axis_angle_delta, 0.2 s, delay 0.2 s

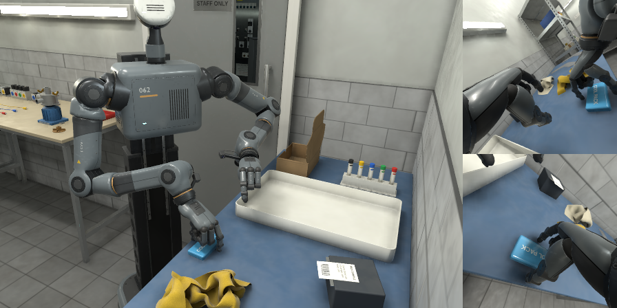R 472 -13 19, -1 0 -100, 92 38 -1, 50, tips 17 2 124, 28 91 125, 6 44 75, -13 40 67. L 457 131 128, 51 -25 -82, -74 36 -57, 33, tips 17 -12 124, 27 -80 125, 6 -44 75, -13 -40 66. Base. Camera 1220 -348 639, -81 45 -38, 48 88 2

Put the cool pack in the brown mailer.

right position: 0.0 0.0 0.0; gripper: 4.3; thumb: 0.0 0.5 0.0; index: 0.0 -0.6 0.0; middle: 0.0 0.0 0.0; ring: 0.0 0.0 0.1
left gripper: 3.3; thumb: 0.0 0.0 0.0; index: 0.0 -0.1 0.0; middle: 0.0 -0.1 0.0; ring: 0.0 0.0 0.1
base: 0.0 0.0 0.0
